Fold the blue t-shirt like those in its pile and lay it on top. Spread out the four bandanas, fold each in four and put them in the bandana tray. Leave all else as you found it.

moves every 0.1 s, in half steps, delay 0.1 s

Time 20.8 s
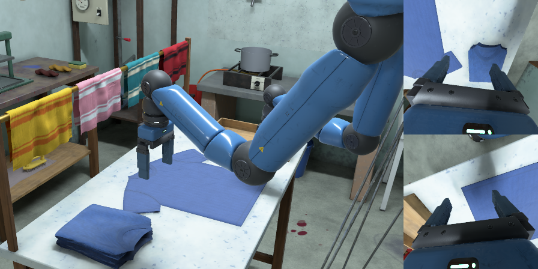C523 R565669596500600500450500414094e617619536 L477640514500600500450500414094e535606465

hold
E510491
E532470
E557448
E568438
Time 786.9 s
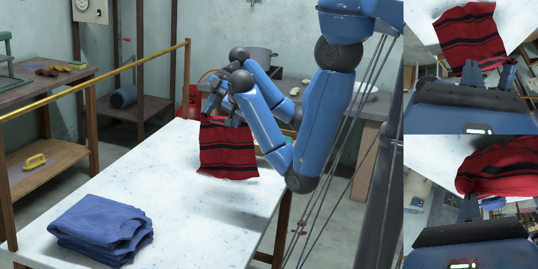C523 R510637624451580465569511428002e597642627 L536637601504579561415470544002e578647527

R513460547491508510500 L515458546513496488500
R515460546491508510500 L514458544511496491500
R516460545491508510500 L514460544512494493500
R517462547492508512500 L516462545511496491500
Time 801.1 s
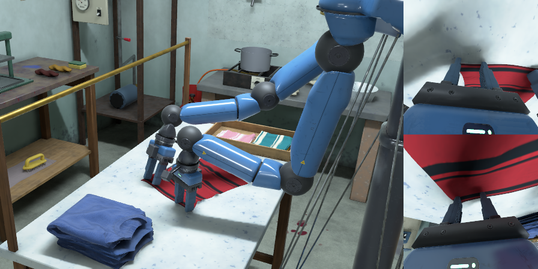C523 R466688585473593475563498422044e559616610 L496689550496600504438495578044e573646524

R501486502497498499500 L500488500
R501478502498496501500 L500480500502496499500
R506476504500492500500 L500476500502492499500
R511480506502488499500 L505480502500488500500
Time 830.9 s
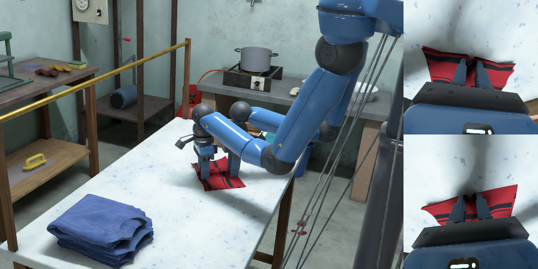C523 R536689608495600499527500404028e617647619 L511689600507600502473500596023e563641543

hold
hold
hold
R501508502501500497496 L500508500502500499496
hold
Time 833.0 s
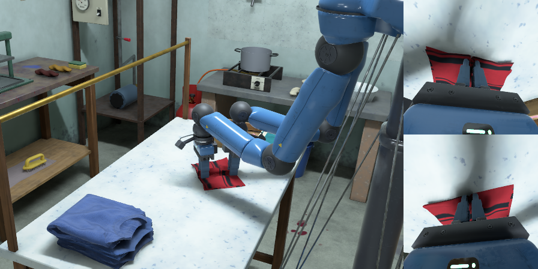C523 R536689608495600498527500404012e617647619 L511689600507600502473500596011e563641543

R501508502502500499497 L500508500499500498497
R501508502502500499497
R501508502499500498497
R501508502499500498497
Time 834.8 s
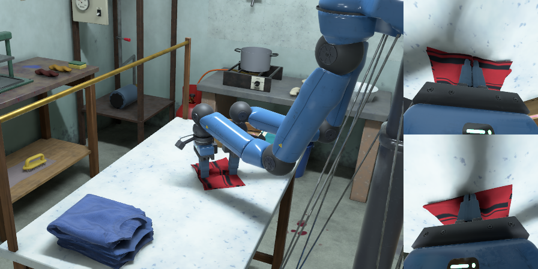C523 R536689608495600499527500404002e617647618 L511689600507600503473499596006e563641543

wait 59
R501504502 L500504500
R501500502500498500500 L500500500499500498500
R502494499 L498494501499498498500
R502486499500498500500 L498486501499496498500
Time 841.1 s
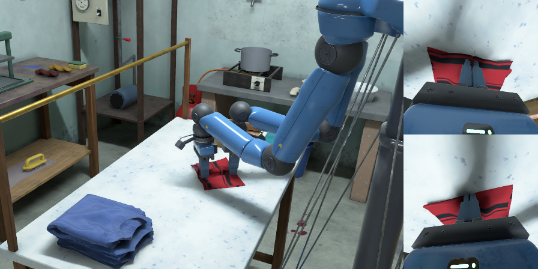C523 R536689608495600498528500404002e617647619 L511689600507600502473500596006e563641543

R502480499500496500500 L499480498
R502476499 L500476496502498499500
R499476498499500503500 L498476496
R497478497 L497478497
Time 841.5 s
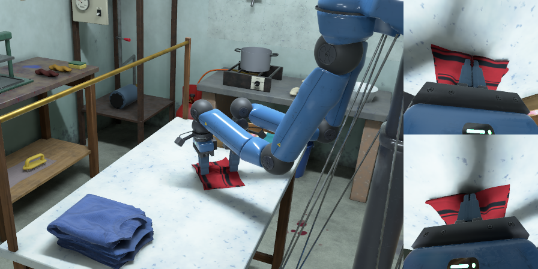C523 R537685608495600498530500404002e617647618 L511685600508600503471500596006e563641543

R497482497499500503500 L495480498501500502500
R497482497 L497484497503500501500
R497486497 L497488497
R497492497501500502500 L497492499
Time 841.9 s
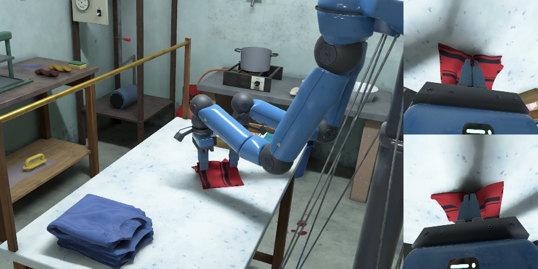C523 R536681607493600497529500404002e616647618 L510681599508600504470498596006e562641543

L500496500
hold
hold
hold
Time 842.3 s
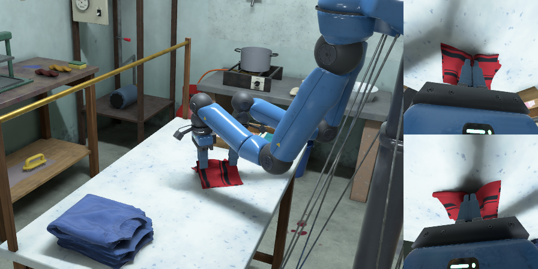C523 R535680607492600498529500404002e616647618 L510680599508600504470498596006e562641543

hold
R500498500
hold
hold
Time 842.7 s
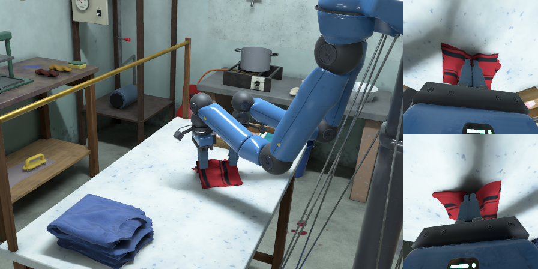C523 R535680607492600498529500404002e615647618 L510680599508600504470498596006e562641543

hold
hold
hold
hold
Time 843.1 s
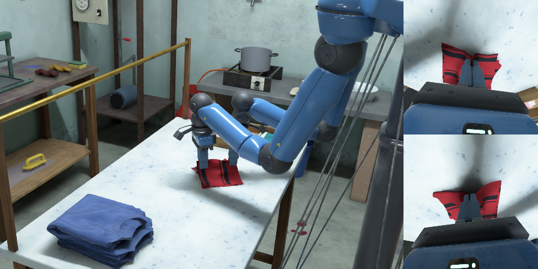C523 R535679607492600498529500404002e615647618 L510680599508600504471498596006e562641543

hold
hold
hold
hold
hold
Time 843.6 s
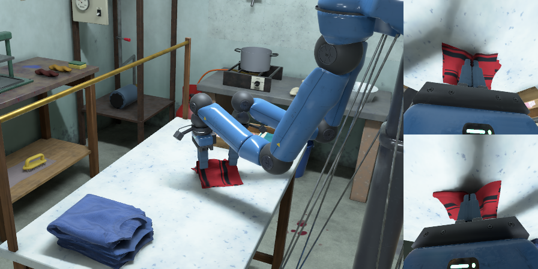C523 R535680607492600498529500404002e615647618 L510680599508600504470498596006e562641543

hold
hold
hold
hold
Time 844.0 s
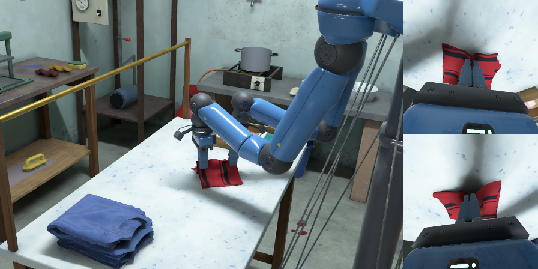C523 R535680607492600498529500404002e615647618 L510680599508600504470498596006e562641543

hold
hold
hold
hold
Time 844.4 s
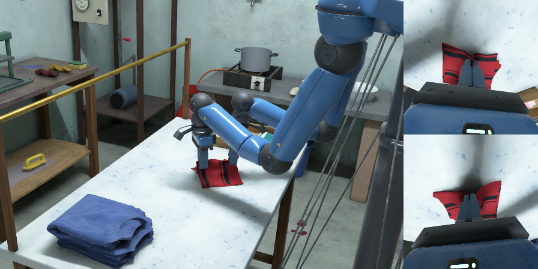C523 R535680607492600498529500404002e615647618 L510680599508600504470498596006e562641543

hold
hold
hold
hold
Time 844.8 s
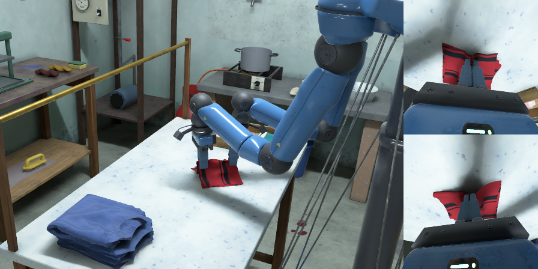C523 R535680607492600498529500404002e615647618 L510680599508600504470498596006e562641543

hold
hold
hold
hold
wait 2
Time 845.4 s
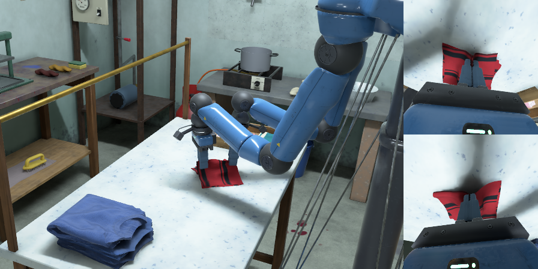C523 R535680607492600498529500404002e615647618 L510680599508600504470498596006e562641543

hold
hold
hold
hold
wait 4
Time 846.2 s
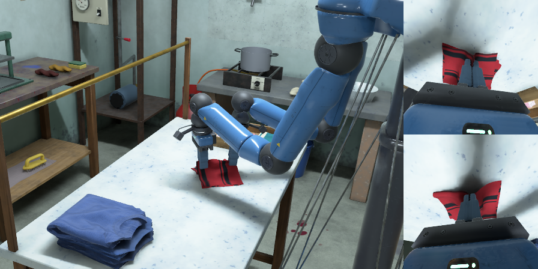C523 R535680607492600498529500404002e615647618 L510680599508600504470498596006e562641543

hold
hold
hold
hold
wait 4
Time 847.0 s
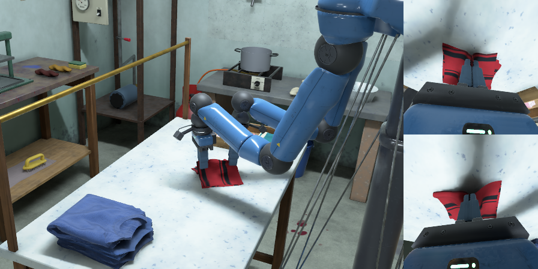C523 R535680607492600498529500404002e615647618 L510680599508600504471498596006e562641543

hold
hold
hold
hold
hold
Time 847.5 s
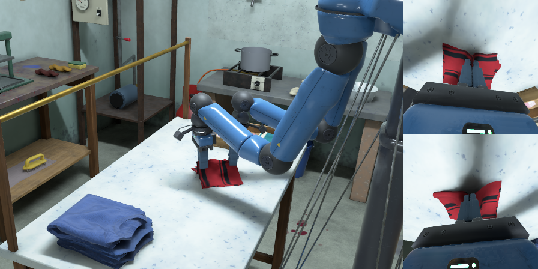C523 R535680607492600498529500404002e615647618 L510680599508600504470498596006e562641543

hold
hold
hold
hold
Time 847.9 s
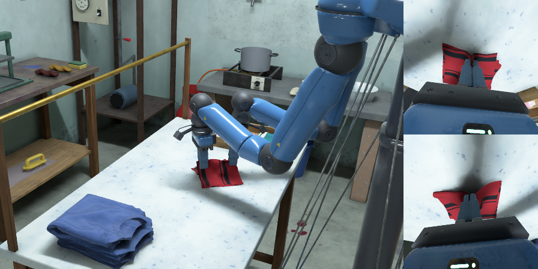C523 R535680607492600498529500404002e615647618 L510680599508600504470498596006e562641543

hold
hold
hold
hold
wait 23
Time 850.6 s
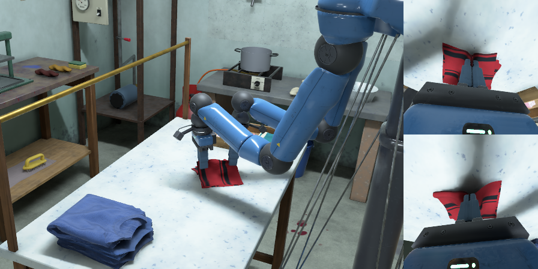C523 R535680607492600498529500404002e615647618 L510680599508600504471498596006e562641543

R500498500 L500496500501500502500
R500494500 L499494498502500504500
R497490499501500502500 L497490499500500504500
R497488497 L497488497500500506500
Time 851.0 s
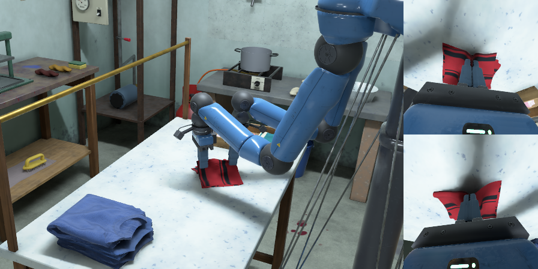C523 R535679607492600498529500404002e615647618 L510679599506600505471497596006e562641543

R497486497501500502500 L497484497501500508500
R497484497502500504500 L497484497499500509500
R497484497 L497484497499500509500
R497486497501500502500 L497488497501500508500
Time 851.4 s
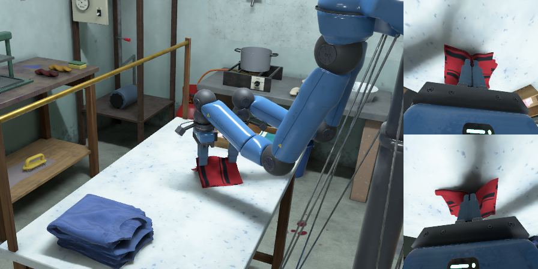C523 R535676607489599499529502404002e614646618 L509675598500600505471495596006e564642542

R497490497501500502500 L497490499
R499494498 L497494499499500503500
R500496500 L499496498
hold
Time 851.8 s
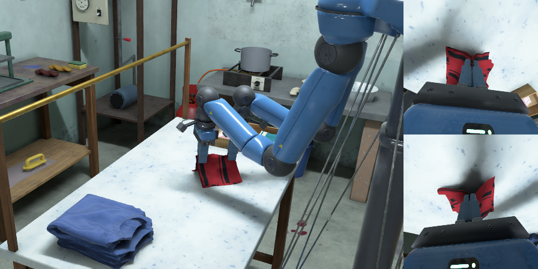C523 R534674606488599499529503404002e614646618 L508674598496600505471494595006e564642542

hold
hold
hold
hold
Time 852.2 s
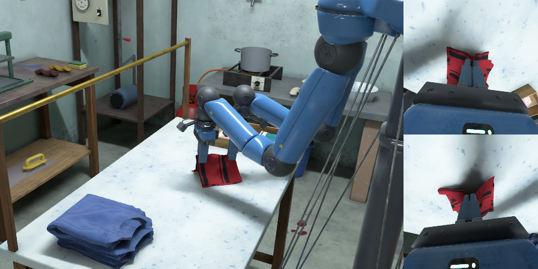C523 R534674606489599499529503404002e614646618 L508674598496600505471494595006e564642542

hold
hold
hold
hold
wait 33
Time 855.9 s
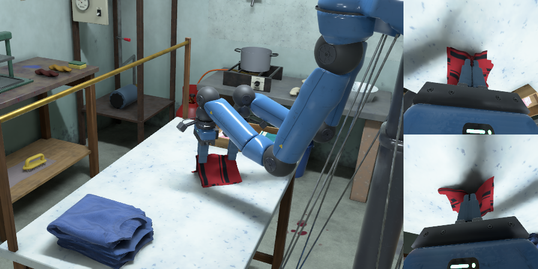C523 R534674606489599499529503404002e614646618 L508674598496600505471494595006e564642542

hold
hold
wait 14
R500504500 L501504502501500497500
R502508499499500498500 L503508501500498496500
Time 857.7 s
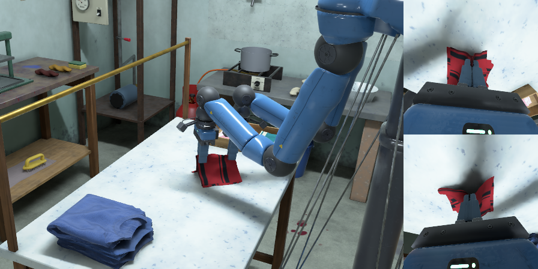C523 R534674606488599499529503404002e614646618 L508674598497600505471494596006e564642542

R504514500498498496500 L502514499500498494500
R505518502498498494500 L504518500498500490500
R505522502500500494500 L507522501498500490500
R507526501500500496500 L507526501499500492500
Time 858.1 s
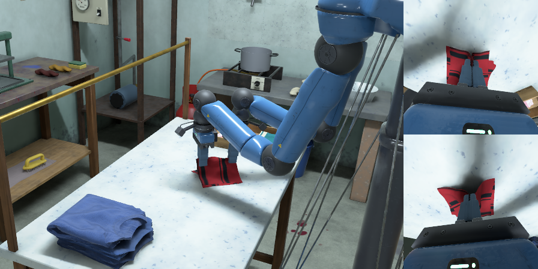C523 R535677606492600498530501405002e614646618 L509677598503600504470497595006e563641543

R509526501498500496500 L509526501500500494500
R509526501 L509524501500500496500
R510524503501500497500 L508522503498500496500
R508520503 L508520503
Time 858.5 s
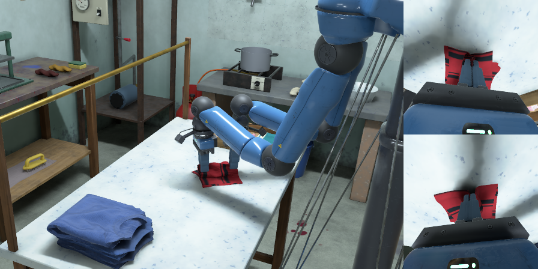C523 R537683607495600498530499405002e616647618 L511683598507600503470499595006e563642542

R505514502 L505514502
R504510500500500500514 L504510500500500500510
hold
L502502499
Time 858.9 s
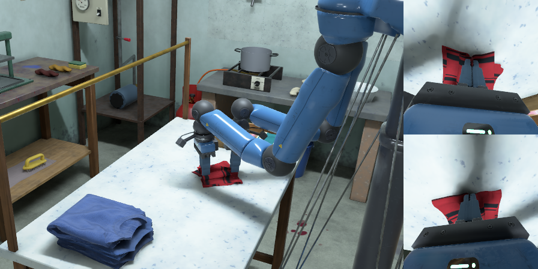C523 R538686607495600498530500405004e617647618 L512686599508600503470500595006e564642542

hold
hold
hold
R500500500500500500510 L500498500500500500510
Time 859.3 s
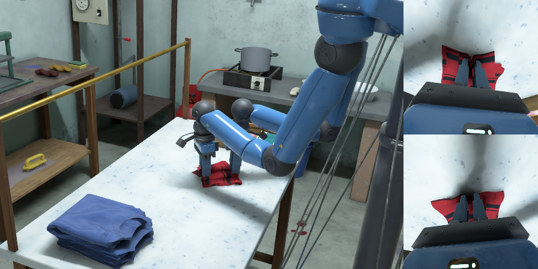C523 R538686607495600498530500405016e618647618 L512686599508600503470500595016e564642542

R500498500
R500496500500500500504 L500498500500500500504
R500494500 L500494500
R500490500 L500490500
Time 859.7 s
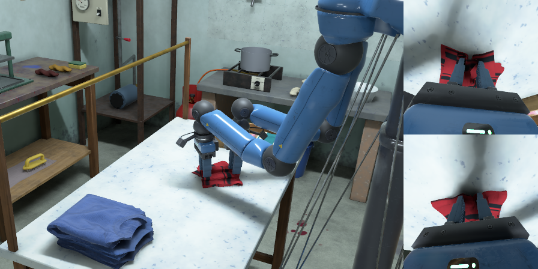C523 R538686607495600498530500405030e617647618 L512686599508600503470500595030e564642542

R502484499502500504500 L497484499501500502500
R504476500502500506504 L497476499502500504504
R504466500503500507500 L497466499503500507500
R504460500504500509504 L497460499504498509504
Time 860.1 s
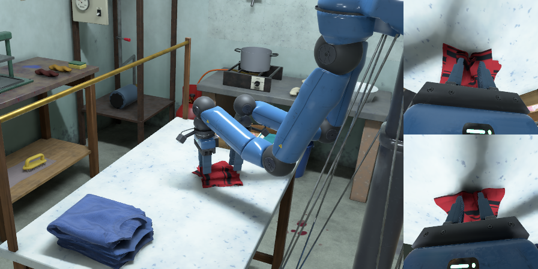C523 R538682607492600499530502405034e618647618 L512682599506600504470498595034e564642542

R503466503504500509500 L498466496505498507500
R501478508503496507505 L502476495504496505505
R495488513502488506500 L504486490504488505500
R488492518502480504505 L509492485504480505505
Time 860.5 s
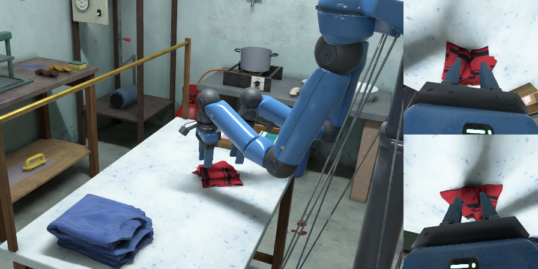C523 R539675608486599502532506406043e620647619 L512675598500600507467493594043e565642541

R486494523503474503500 L514496481505472502500
R484494524503470503505 L518496480504468500505
R481496523503468501500 L519496479504468500500
R481498523503466501504 L520496481503466501504
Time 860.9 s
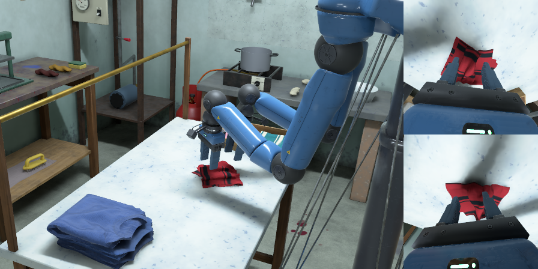C523 R535674613483599500551509414053e619647619 L515674594496599511448489584053e570644536

R483498518503468501500 L517498484503468501500
R484498513503472501503 L514500488503472501504
R483500511504474500500 L514502488504472498500
R485502511504474500504 L513502490504474498503
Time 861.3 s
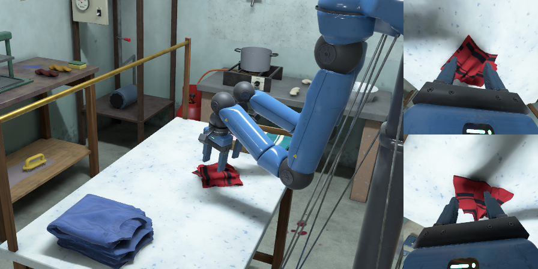C523 R531674617483599498570511429060e615647620 L519674590493599512429487569061e575646532

R486500508503474501500 L513502490502474499500
R486500508503474501503 L513500490502472499503
R486502508503472501500 L513502490502472499500
R486502508503472501500 L511502491502474499500
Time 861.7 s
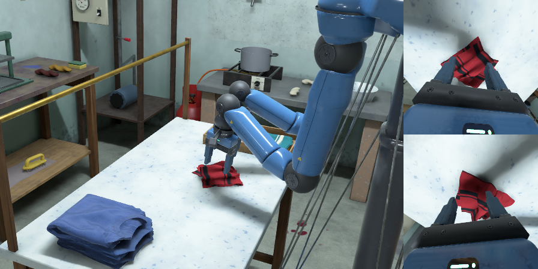C523 R528674619483599497583513446067e612646620 L522674588491599512416486552067e578647529

R488502507504474500500 L510502492502474499500
R488502507504474500505 L510504494504472498505
R487504505502474499500 L510504494504472498500
R489504505502474499500 L508502494502474499500
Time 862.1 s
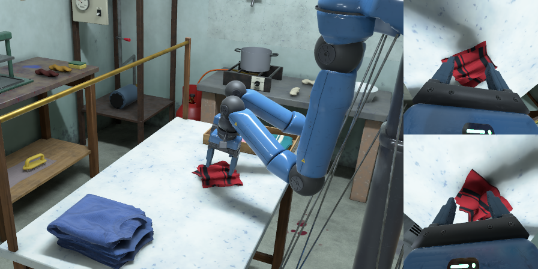C523 R525675621484599496593514465072e609646620 L524675586489599512407486533072e581647526

R489502505503474501500 L509504496500474500500
R491504504502474499504 L509506496501474497504
R491506504504474498500 L507506497501474497500
R490506502504474498500 L506506498499474498500
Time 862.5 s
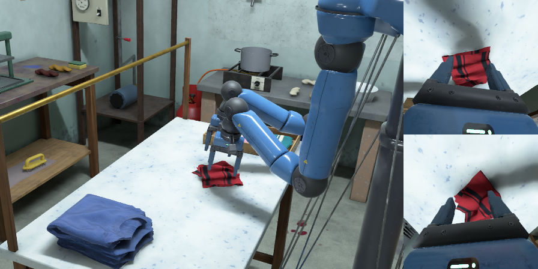C523 R523676622486599494598513484076e607645621 L526676585488599511402487513076e583647524

R492506501503474497500 L506506498498474496500
R492508501503474497503 L508508499498474496503
R492510501503472497500 L506510500498474496500
R492510501502472495500 L506510500498476494500
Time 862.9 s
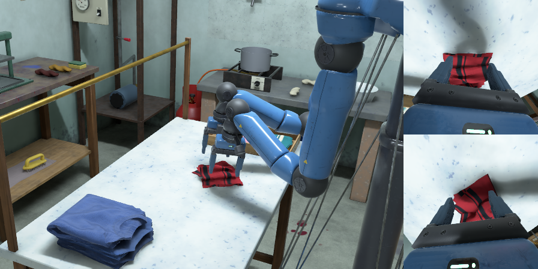C523 R521678622489599494599511505079e603644621 L527678585489599507401489492079e583647524

R494508500502476495500 L504508500498478494500
R496508500503480497500 L503508501497480497500
R496506500503484497500 L502506499497484497500
R497504499502490499500 L502504499499490498500
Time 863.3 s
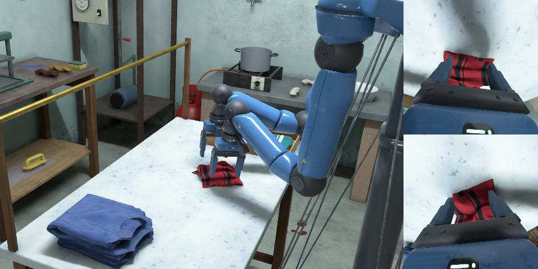C523 R519680622494600495597507525079e599643621 L528680585491600503403492475079e582647525

R499502498500496500500 L500502500499494498500
hold
R500498500500500500500
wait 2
R501500497499496498500 L501500502502502499500
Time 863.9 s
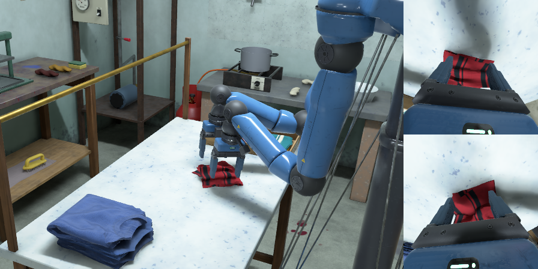C523 R519680622494600495596507527079e599643621 L528680585492600502404493473079e582647526

R503502497499492498500 L502500504502504499500
R504502494498486496500 L500502506504506498500
R503502492498484494496 L499502509503506497497
R503504492498482494500 L499504509503506497500
